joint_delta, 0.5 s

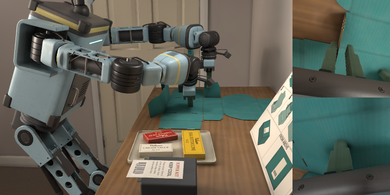R joints 99 22 -82 81 -92 68 -123, 556 -11 15, 2 43 -90, -2 -90 -43, 0. L joints 117 15 -97 56 95 -85 39, 639 133 67, 1 1 -100, -4 -100 -1, 17. Torso joints 420. Base. Camera 584 -1270 390, -17 95 -26, 99 16 -5

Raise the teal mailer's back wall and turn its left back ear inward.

R488490490481491493497501 L502520501528491511508484 T499 B500500500
